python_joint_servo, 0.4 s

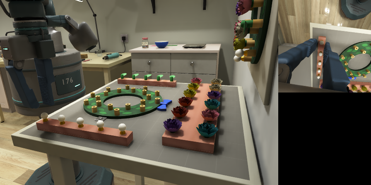R joints 36 42 94 0 43 -36, 509 -350 867, 0 0 -100, 0 100 0, 24. Torso joints 165. Camera 942 -617 1024, -52 80 -31, 84 53 -5
arm.servo_j([0.634, 0.741, 1.645, 0.005, 0.749, -0.637])
arm.gripper.move(0.024)
torso.move(0.165)

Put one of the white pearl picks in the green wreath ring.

arm.servo_j([0.631, 0.782, 1.643, 0.005, 0.710, -0.635])
